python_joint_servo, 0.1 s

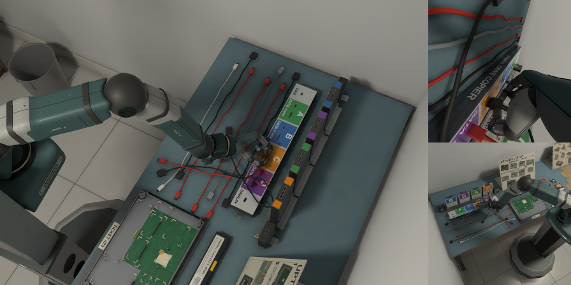R joints 57 75 88 -46 -74, 409 -582 52, -13 -85 -51, 99 -11 -7, 9, tips 16 30 107, 18 62 107, 6 45 62. Torso joints 769. Base. Camera -198 -755 1431, 39 23 -89, 38 -92 -7
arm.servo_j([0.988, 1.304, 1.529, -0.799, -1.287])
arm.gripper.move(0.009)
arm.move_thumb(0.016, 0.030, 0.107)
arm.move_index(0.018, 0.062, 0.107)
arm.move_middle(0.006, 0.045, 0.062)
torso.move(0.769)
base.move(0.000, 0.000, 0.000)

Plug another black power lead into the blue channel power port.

arm.servo_j([0.989, 1.314, 1.521, -0.800, -1.285])
arm.gripper.move(0.000)
arm.move_thumb(0.020, 0.044, 0.101)
arm.move_index(0.021, 0.047, 0.098)
